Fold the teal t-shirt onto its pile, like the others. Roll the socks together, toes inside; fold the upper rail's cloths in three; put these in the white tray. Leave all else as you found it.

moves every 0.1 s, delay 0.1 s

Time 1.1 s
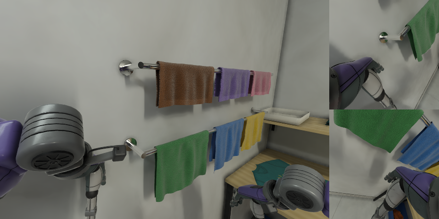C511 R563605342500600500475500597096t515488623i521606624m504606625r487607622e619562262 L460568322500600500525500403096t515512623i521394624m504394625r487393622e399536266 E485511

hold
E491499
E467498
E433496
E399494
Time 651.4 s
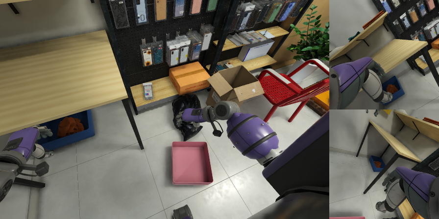C555 R525652331493600504408492537050t515515624i521580626m504580625r488580622e583596257 L404617293488596525537528411050t515486625i521421625m504421625r488420622e408584185 E478555

R492515502499492499500 L503551485497501498500
R493513501500493499500 L503551487497500499500
R494513501500493499500 L503551488496500499500
R493514500500493498500 L504552488496500499500
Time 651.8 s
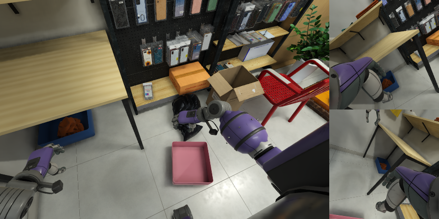C555 R522659331495600502404494526050t515515624i521580626m504580625r488580622e580597263 L405638286492597521537523410050t515486625i521421625m504421625r488420622e415587179 E478555

R493514501500493498500 L503552489497500499500
R493514501500493499500 L503550489497500499500
R494514501499493499500 L503551489497500498500
R494514501500493499500 L503551489496500498500
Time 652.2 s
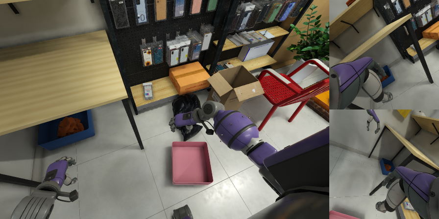C555 R519665332497600501401497515050t515515624i521580626m504580625r488580622e575598268 L406662280494599515537517409050t515486625i521421625m504421625r488420622e423593181 E478555

R494514502500493498500 L503551489496500499500
R493514501500493498500 L503552489497500499500
R494513501500493499500 L503549489497500499500
R495511501500494499500 L502540491497500499500
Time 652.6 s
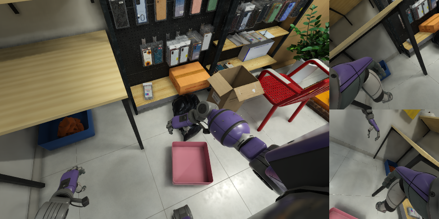C555 R517671332499600500400499506050t515515624i521580626m504580625r488580622e571598272 L408681276496599511537512408050t515486625i521421625m504421625r488420622e428597186 E478555

R497508501500496499500 L502530493
R498504500 L501516496
hold
hold
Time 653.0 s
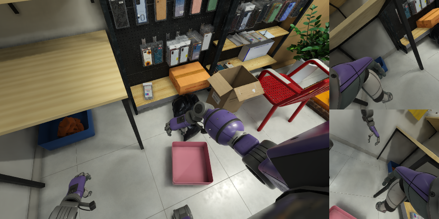C555 R515674332500600500400500499050t515515624i521580626m504580625r488580622e568598275 L409695273497600509537509408050t515486625i521421625m504421625r488420622e432600192 E478555

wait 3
R500501500 L500501500
R501504499499500500500 L500504499499500500500
R500508499e500508500 L501508498e498506499
R500512499e502514500 L501511498e498511497
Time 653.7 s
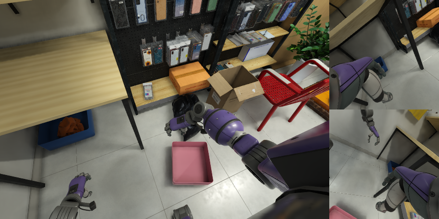C555 R515675332500600500400500500050t515515624i521580626m504580625r488580622e567598275 L408695273496600508537509408050t515486625i521421625m504421625r488420622e432600192 E478555

R501515498e504518499 L501514498e500516497
R501515500e504518500 L499515500500500500500e501518499
R500520499e503521500 L501519500e501521499
R499523500e502523501 L500522501e501523500
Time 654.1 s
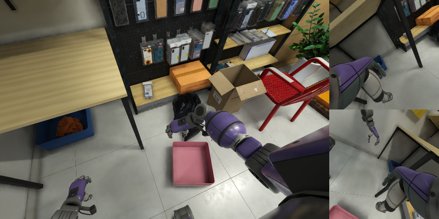C555 R517675329500600499400500500050t515515624i521580626m504580625r488580622e569598272 L410695269497600507537508408050t515486625i521421625m504421625r488420622e433599189 E478555

R500525500500500500500e500523502 L500525500e502524502
R500525500e500523502 L500525500e502523503
R500522501500500500500e500521501 L500523500e502522502
R500519501e501520501 L499520501e501521501
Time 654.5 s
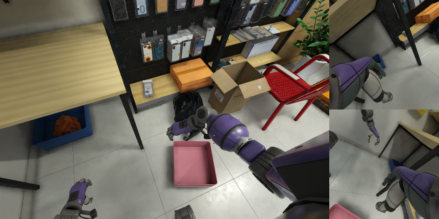C555 R518675326500600499400500499050t515515624i521580626m504580625r488580622e571599269 L411695266497600507537508408050t515486625i521421625m504421625r488420622e435600187 E478555

R500519501e502520501 L500519501e501520500
R500520500e502520501 L500519501e500520500
R500521500e501521501 L500521500e501521501
R500521500e501521501 L500521500e501521501
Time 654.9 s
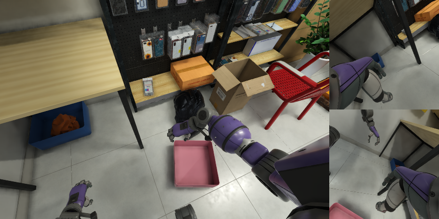C555 R518675324500600499400500499050t515515624i521580626m504580625r488580622e572597268 L412695264497600507537508408050t515486625i521421625m504421625r488420622e436599185 E478555

R500522501e500521501 L500522500e501521502
R500521500e501520501 L500521501e501520502
R499519501e501519501 L500520500e501519501
R500521500e500520501 L500522500e501520502
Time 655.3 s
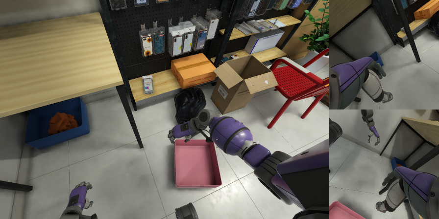C555 R519675322500600499400500499050t515515624i521580626m504580625r488580622e573598267 L413695263497600507537508408050t515486625i521421625m504421625r488420622e437600184 E478555

R500521500e500520501 L499521500e501520502
R500521500e501520501 L499520501e501519501
R500521500e501521501 L500520500e501520501
R500520500e501520500 L500520500e501520501
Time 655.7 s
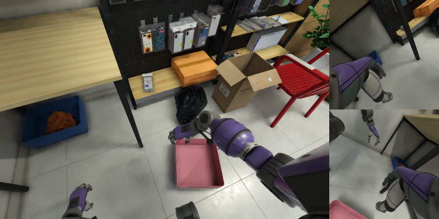C555 R520675321500600499400500499050t515515624i521580626m504580625r488580622e574597265 L413695261497600507537508408050t515486625i521421625m504421625r488420622e438599183 E478555

R500521500e501520501 L500521500e500520501
R500522500e501521501 L500523500e501521502
R500522500e501521501 L500522500e501521501
R500521501e502521501 L501521500e501521501
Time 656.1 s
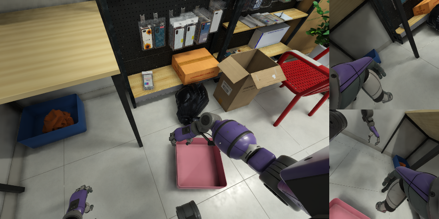C555 R521675319500600499400500499050t515515624i521580626m504580625r488580622e575597264 L414695259497600507537508408050t515486625i521421625m504421625r488420622e439598182 E478555

R500522501e501522501 L500522501e500521501
R499522500e502522501 L500522500e500522501
R499521500e503521501 L500520500e500521500
R500522500e502522501 L500522500e501521501
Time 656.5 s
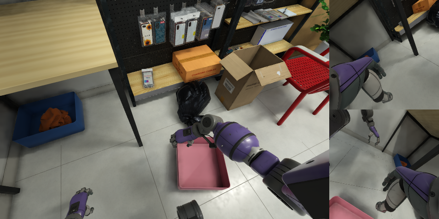C555 R522675316500600499400500499050t515515624i521580626m504580625r488580622e577596262 L415695257497600507537508408050t515486625i521421625m504421625r488420622e440598179 E478555

R501521500e502522501 L500522500e500521501
R500522500e503522501 L500522500e500522501
R500522500e503522502 L500521500e500522500
R500522500e503523501 L500522500e501522500
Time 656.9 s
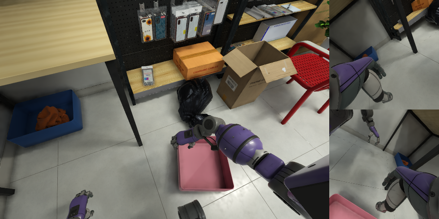C555 R523674314500600499400500499050t515515624i521580626m504580625r488580622e579596259 L416694254497600507537508408050t515486625i521421625m504421625r488420622e441597177 E478555

R500521501e503522501 L500521501e501522500
R500521500e503522501 L500521500e500522500
R500520501e504522501 L499520500e500521499
R500521500e504522501 L499520500e500522499
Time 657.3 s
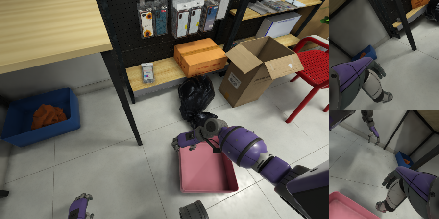C555 R524673311500600499400500499050t515515624i521580626m504580625r488580622e581595257 L418693251497600507537508408050t515486625i521421625m504421625r488420622e442596174 E478555

R500521501e504522502 L500522501e501522500
R500522500e504522502 L500522501e501522501
R500520500e504521502 L500520501e500521500
R500520500e504521502 L500520500e500521500
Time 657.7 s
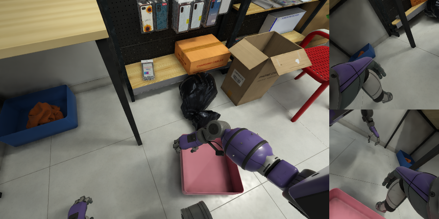C555 R525671308500600499400500499050t515515624i521580626m504580625r488580622e584593255 L419691248497600507537508408050t515486625i521421625m504421625r488420622e444594171 E478555

R500520501501500500500e504520502 L499520500501500500500e501521500
R500518501e505518502 L499517500e501519499
R499514500e506517502 L500514500e500517497
R500510500e505513502 L500511501e500513498
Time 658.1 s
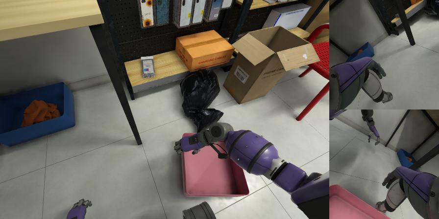C555 R526669305500600500400500499050t515515624i521580626m504580625r488580622e587592252 L420689245497600508537509408050t515486625i521421625m504421625r488420622e445593167 E478555

R500507500e503507502 L500508501e500508500
R500504500e501502502 Le501504501
L500502500
hold
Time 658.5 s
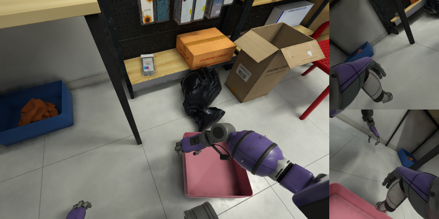C555 R527668303500600500400500499050t515515624i521580626m504580625r488580622e589590252 L420688244497600508537509408050t515486625i521421625m504421625r488420622e446592165 E478555

hold
hold
R500507500
R501514499
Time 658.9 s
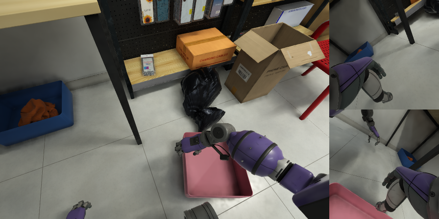C555 R527668303500600500400500499050t515515624i521580626m504580625r488580622e589590252 L420688244497600508537509408050t515486625i521421625m504421625r488420622e446592166 E478555

R501522498
R502528498
R502531499
R502530499
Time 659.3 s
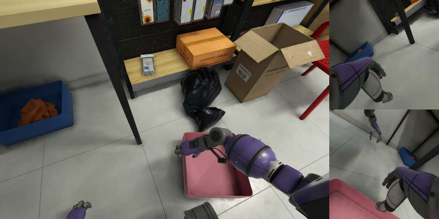C555 R527678303500600500400500499050t515515624i521580626m504580625r488580622e586593252 L420688244497600508537509408050t515486625i521421625m504421625r488420622e446592166 E478555

R501526498
R501523499
R500521499
R500518500
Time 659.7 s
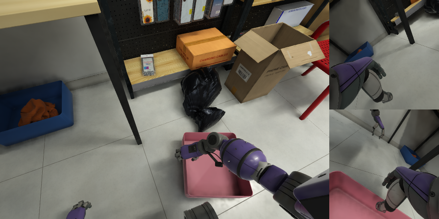C555 R528688302500600500400500499050t515515624i521580626m504580625r488580622e579595254 L420688244497600508537509408050t515486625i521421625m504421625r488420622e446592166 E478555

R500517499
R500517500
R500518500
R500517501
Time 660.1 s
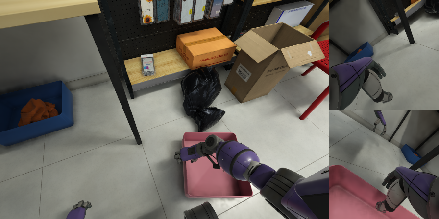C555 R528697302500600500400500499050t515515624i521580626m504580625r488580622e571598257 L420688244497600508537509408050t515486625i521421625m504421625r488420622e446592166 E478555

R500514500
R500510500
hold
R500502500
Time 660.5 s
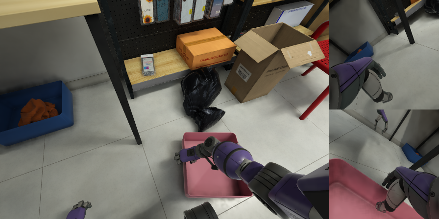C555 R528701302500600500400500499050t515515624i521580626m504580625r488580622e567598260 L420688244497600508537509408050t515486625i521421625m504421625r488420622e446592166 E478555

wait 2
Rt500503500i500497500m500497500r500497500
Rt500505500i500495500m500495500r500495500
R500500500500500501500i500495500m500495500r500495500
Rt500504500i500494500m500495500r500495500
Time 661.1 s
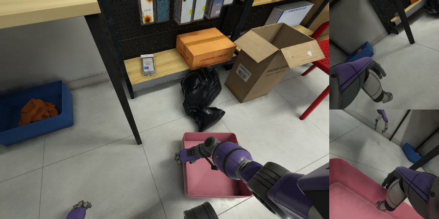C555 R528701302500600500400500499043t515518624i521576626m504576625r488576622e566598260 L420688244497600508537509408050t515486625i521421625m504421625r488420622e446592166 E478555

Rt500504500i500494500m500495500r500495500
Rt500504500i500494500m500495500r500495500
Rt500504500i500494500m500495500r500495500
Rt500504500i500494500m500495500r500495500
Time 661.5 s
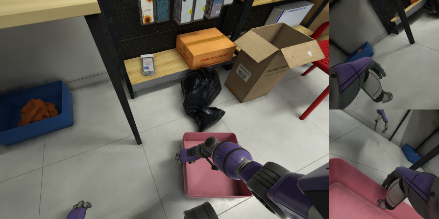C555 R528701302499600500400499499032t515522624i521569626m504570625r488570622e566598260 L420688244497600508537509408050t515486625i521421625m504421625r488420622e446592166 E478555

Rt500504500i500494500m500495500r500495500
Rt500505500i500494500m500495500r500495500
Rt500505500i500494500m500495500r500495500
Rt500505500i500494500m500495500r500495500
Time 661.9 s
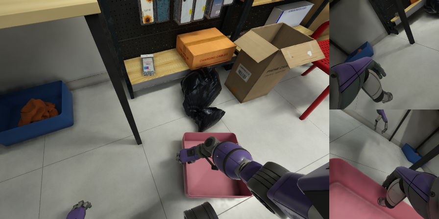C555 R528701302499600500400499499020t515527625i521561626m504564625r488564622e566598260 L420688244497600508537509408050t515486625i521421625m504421625r488420622e446592166 E478555

Rt499505500i500493500m500495500r500495500
Rt499505500i500493500m500495500r500495500
Rt500505500i500493500m500495500r500495500
Rt500505500i500497499m500495500r500495500
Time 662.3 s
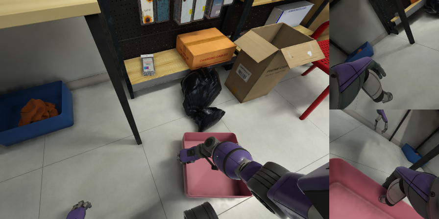C555 R528701302499600500400499499007t515533625i521554626m504557626r488558622e566598260 L420688244497600508537509408050t515486625i521421625m504421625r488420622e446592166 E478555

Rt500505500m500494500r500495500
Rr500496500
Rt501512496i500492497m500498498r500493500
Rt503523490i499485494m500496496
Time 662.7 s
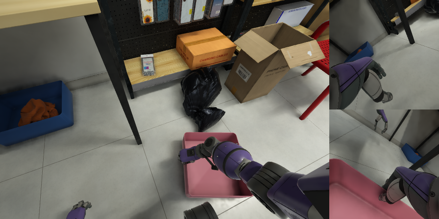C555 R528701302499600500400499499000t515536625i521550626m504551626r487552622e566598260 L420688244497600508537509408050t515486625i521421625m504421625r488420622e446592166 E478555

Rt504531484i498481491m500494495
Rr501494497
Rt503532485i496481491m501495498r501493497
hold
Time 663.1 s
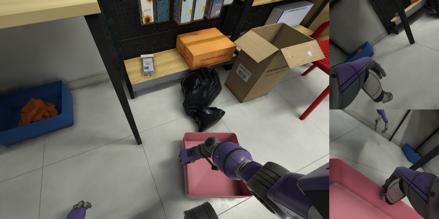C555 R528701302499600500400499499000t515537624i521549625m504550623r487549623e566598260 L420688244497600508537509408050t515486625i521421625m504421625r488420622e446592166 E478555

Rr502493497
hold
R499498500
R498497499
R497496498
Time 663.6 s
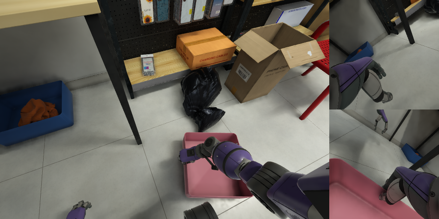C555 R528701302499600500400499499000t515537624i520549625m505550623r487549623e566598260 L420688244497600508537509408050t515486625i521421625m504421625r488420622e446592166 E478555

R497495498
hold
R499498500m500496499r502493496
hold
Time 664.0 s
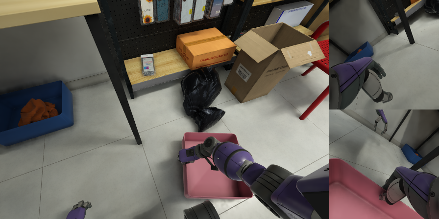C555 R527699302499600500400499499000t515537624i520549625m505550624r487549622e568598258 L420688244497600508537509408050t515486625i521421625m504421625r488420622e446592166 E478555

hold
hold
B500502500
B499505500
B499509500
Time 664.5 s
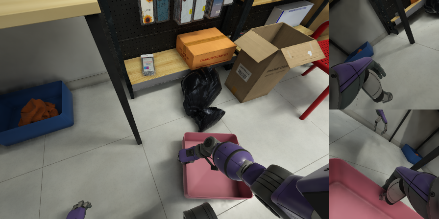C555 R526699302499600500400499499000t515537624i520549625m505549624r488548622e568598259 L420688244497600508537509408050t515486625i521421625m504421625r488420622e446592166 E478555

B499512500
B498516500
B497519501
B497522501
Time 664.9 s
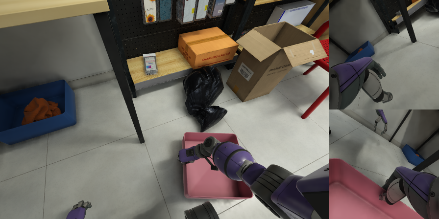C555 R526699302499600500400499499000t515537624i520549625m505549624r488548622e568598259 L420688244497600508537509408050t515486625i521421625m504421625r488420622e446592166 E478555

B497525501
B497528500
B496531500
B495533501
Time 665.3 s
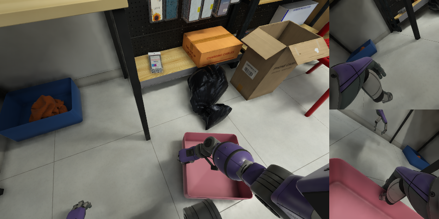C555 R526699302499600500400499499000t515537624i520549625m505549624r488548622e568598258 L420688244497600508537509408050t515486625i521421625m504421625r488420622e446592166 E478555

B495535501
B495537501
B495538501
B495539501
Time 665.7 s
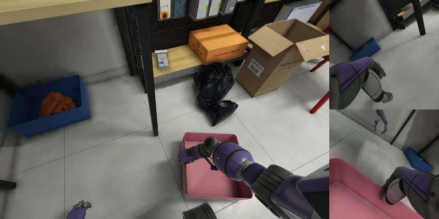C555 R527699302499600500400499499000t515537624i520549625m505549624r488548622e568598258 L420688244497600508537509408050t515486625i521421625m504421625r488420622e446592166 E478555

B495540501
B495540501
B495541501
Rt504532485i498482491m500497498 B495540501
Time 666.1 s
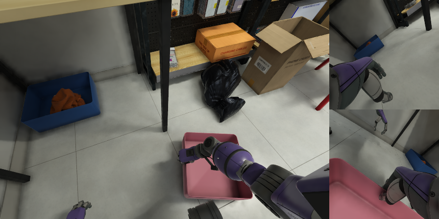C555 R527699302499600500400499499000t515537624i520549625m505549624r488548622e570598260 L420688244497600508537509408050t515486625i521421625m504421625r488420622e448592167 E478555

B495540500
B495539500
B495537501
B495535501
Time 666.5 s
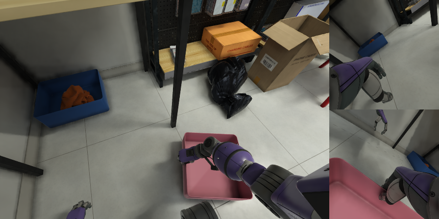C555 R527699302499600500400499499000t515537624i522549625m504550624r488548622e570598259 L420688244497600508537509408050t515486625i521421625m504421625r488420622e448592167 E478555

B495534501
B496533501
B496531501
B497528500
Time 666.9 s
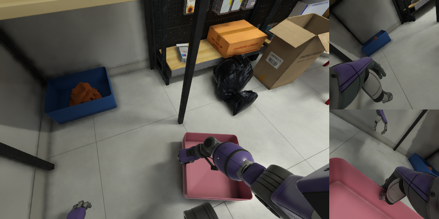C555 R527699302499600500400499499000t516537624i522549625m504550624r488548622e569598259 L420688244497600508537509408050t515486625i521421625m504421625r488420622e447592166 E478555

B497525500
B497522501
B497519501
B498515500
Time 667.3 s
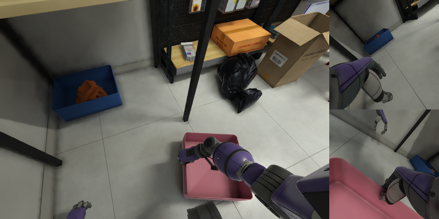C555 R527699302499600500400499499000t516537624i522549625m504550624r488548622e569598259 L420688244497600508537509408050t515486625i521421625m504421625r488420622e447592166 E478555

B499511500
B499508500
B499505500
Rt504532485m500498499r501493496
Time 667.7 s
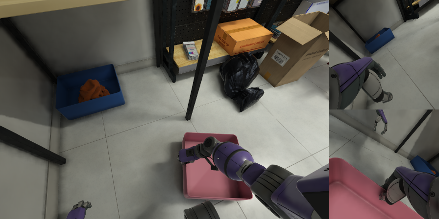C555 R527699302499600500400499499000t516537624i522549625m504550624r488548622e568598259 L420688244497600508537509408050t515486625i521421625m504421625r488420622e446592166 E478555

hold
hold
hold
R495499499
R490499498500499500500
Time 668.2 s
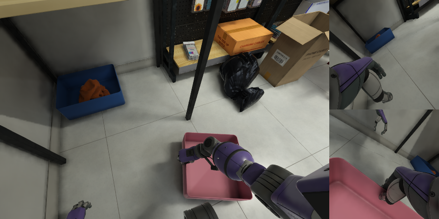C555 R526699302499600500400499499000t516537624i522549625m504550624r487548622e568598258 L420688244497600508537509408050t515486625i521421625m504421625r488420622e446592166 E478555

R483500497
R480500496500498500500
R477500496
R478500496500498500500
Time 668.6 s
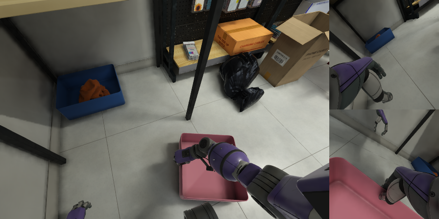C555 R520699300499600500400499497000t516538624i522550625m504550624r487548622e565599258 L420688244497600508537509408050t515486625i521421625m504421625r488420622e446592166 E478555

R477500495500498500500
R478500495501498499500
R476499496501498500500
R476499496500498500500
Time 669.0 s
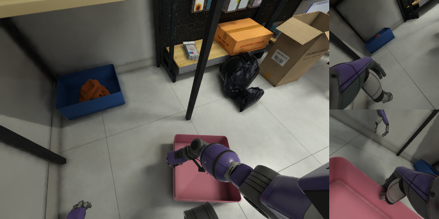C555 R511700299500600500400500495000t516538624i522550626m504550624r487548621e561600258 L420688244497600508537509408050t515486625i521421625m504421625r488420622e446592166 E478555

R478500496500498500500
R478500495500498500500
R477499496500498500500
R477499496500498500500t503531485i496480490r502493496
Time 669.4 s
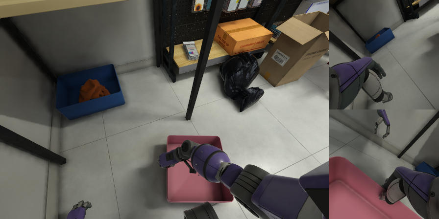C555 R501700297500600500400500491000t516538624i522550626m504550624r487548621e555600259 L420688244497600508537509408050t515486625i521421625m504421625r488420622e446592166 E478555

R477500495500498500500
R477500496500498500500
R477500495500498500500
R477499495501498500500
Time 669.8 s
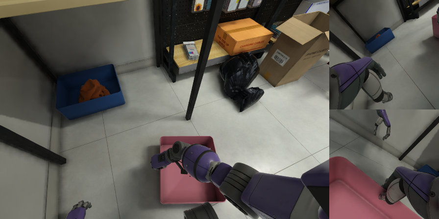C555 R491700295500600500401500488000t516538624i522550626m504550624r488547621e546600261 L420688244497600508537509408050t515486625i521421625m504421625r488420622e446592166 E478555

R476499495501498500500
R479500496
R482501498500499500500
R488503498
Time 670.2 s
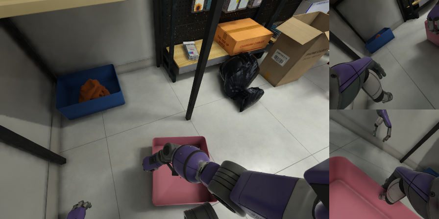C555 R482700293500600501401500486000t516538624i522550626m504550624r488547621e541599262 L420688244497600508537509408050t515486625i521421625m504421625r488420622e446592166 E478555

R492503499500499500500
R496503499
hold
hold
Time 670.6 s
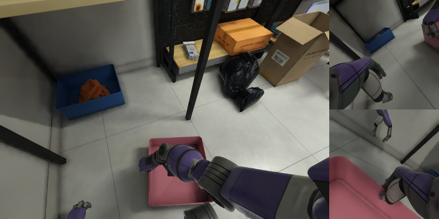C555 R478701292500600500401500485000t516538624i522550626m504550624r488547621e535598264 L420688244497600508537509408050t515486625i521421625m504421625r488420622e446592166 E478555

hold
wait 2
R501501500
Ri496479490m500498500r501494496
hold
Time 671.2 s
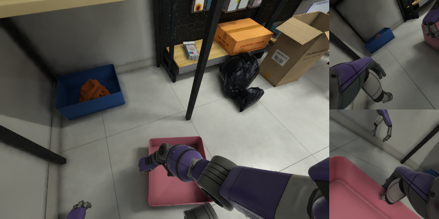C555 R479701292500600500401500485000t516538624i522550626m504550624r488547621e535598264 L420688244497600508537509408050t515486625i521421625m504421625r488420622e446592166 E478555

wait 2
Rt501517494i498489496m500499499r501497499
Rt500501500i500501500m500500499r500500501
Rt500499500m500501500r500501500
Rt500499499i500501500m500502500r500502500
